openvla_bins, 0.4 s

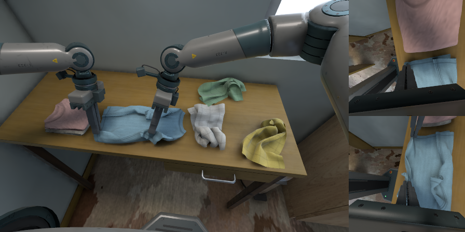R -78 47 604, -32 80 51, 6 -52 85, 4. L -284 50 623, -5 85 52, 11 -51 85, 3. Base. Head 7 53. Camera 1413, 0 -60 -80

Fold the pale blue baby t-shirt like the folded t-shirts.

128 117 138 106 123 127 11 128 124 132 107 126 129 11 128 128 128 128 128
